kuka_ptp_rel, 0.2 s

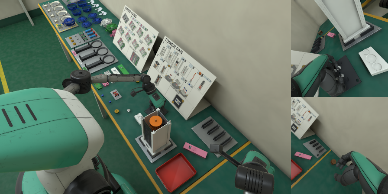R joints 146 90 -113 119 86 -79 27, 449 -363 333, 1 0 -100, 100 5 1, 19, tips 15 30 124, 23 64 125, 6 64 125, -10 40 66, -22 39 60. L joints 72 38 -82 67 111 -60 -73, 552 145 1, 1 0 -100, -3 100 0, 15, tips 17 -25 107, 17 -67 108, 6 -43 69, -10 -40 61, -21 -40 55. Torso joints 244. Base. Camera 102 -333 985, 38 48 -79, 76 -65 -4

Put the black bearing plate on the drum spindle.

R: GRIP(19.4)
L: GRIP(0.4)
L: SET_middle({middle_x 0.0, middle_y 0.0, middle_z -2.5})
L: SET_ring({ring_x 0.1, ring_y -0.9, ring_z -2.3})
L: SET_little({little_x -0.4, little_y -0.1, little_z -1.6})
